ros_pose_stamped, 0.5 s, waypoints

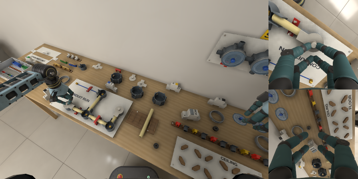R 297 -440 1072, 0 0 -100, -72 69 0, 22, tips 19 -19 131, 19 19 131, -19 19 131, -19 -19 131. L 491 390 906, -4 -1 -100, -12 99 -1, 6, tips 18 12 130, 19 -11 130, -19 -4 130, -19 6 130. Base. Head 0 52. Camera 125 -2 1477, 62 0 -79, 0 -100 0
right_pose: {position: {x: 0.2968, y: -0.4396, z: 1.0717}, orientation: {x: -0.394, y: 0.919, z: 0.002, w: 0.002}}
right_gripper: {position: 0.0217}
right_thumb: {thumb_x: 0.0190, thumb_y: -0.0189, thumb_z: 0.1313}
right_index: {index_x: 0.0186, index_y: 0.0189, index_z: 0.1314}
right_middle: {middle_x: -0.0186, middle_y: 0.0188, middle_z: 0.1307}
right_ring: {ring_x: -0.0186, ring_y: -0.0187, ring_z: 0.1308}
left_pose: {position: {x: 0.4909, y: 0.3898, z: 0.9058}, orientation: {x: 0.061, y: -0.998, z: 0.004, w: 0.018}}
left_gripper: {position: 0.0065}
left_thumb: {thumb_x: 0.0182, thumb_y: 0.0120, thumb_z: 0.1303}
left_index: {index_x: 0.0186, index_y: -0.0106, index_z: 0.1303}
left_middle: {middle_x: -0.0186, middle_y: -0.0040, middle_z: 0.1303}
left_ring: {ring_x: -0.0186, ring_y: 0.0057, ring_z: 0.1300}
base: {forward: 0.0000, left: 0.0000, turn_left: 0.000}
head: {pan: -0.001, tilt: 0.909}

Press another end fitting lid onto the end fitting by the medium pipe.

right_pose: {position: {x: 0.2985, y: -0.4385, z: 1.0726}, orientation: {x: -0.392, y: 0.920, z: 0.002, w: -0.001}}
right_gripper: {position: 0.0220}
right_index: {index_x: 0.0186, index_y: 0.0188, index_z: 0.1314}
right_middle: {middle_x: -0.0186, middle_y: 0.0189, middle_z: 0.1306}
right_ring: {ring_x: -0.0186, ring_y: -0.0189, ring_z: 0.1308}
left_pose: {position: {x: 0.4909, y: 0.3898, z: 0.8938}, orientation: {x: 0.059, y: -0.998, z: 0.005, w: 0.018}}
left_gripper: {position: 0.0000}
left_thumb: {thumb_x: 0.0183, thumb_y: -0.0075, thumb_z: 0.1208}
left_index: {index_x: 0.0186, index_y: 0.0184, index_z: 0.1133}
left_middle: {middle_x: -0.0186, middle_y: 0.0237, middle_z: 0.1104}
left_ring: {ring_x: -0.0186, ring_y: -0.0205, ring_z: 0.1123}
base: {forward: 0.0000, left: -0.0006, turn_left: 0.000}
